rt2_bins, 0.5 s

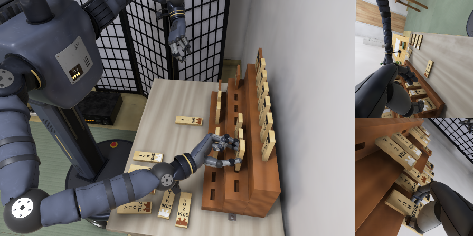R 703 -87 985, 97 23 -1, -23 97 -3, 30, tips 15 25 124, 23 70 125, 7 70 125, -10 42 56, -22 41 51. L 407 303 997, 54 -6 -84, 10 99 0, 44, tips 15 -17 124, 24 -76 125, 7 -76 125, -9 -40 66, -21 -39 59. Base. Camera 708 -489 1585, -27 60 -76, 93 36 -5

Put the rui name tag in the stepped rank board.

0 128 127 120 131 128 128 215 128 128 128 128 128 128 128 128 128 128 128 128 128 128 128 128 128 128 128 128 128 138 128 128 128 128 128 128 128 128 128 128 128 128 128 128 128 128 128 128
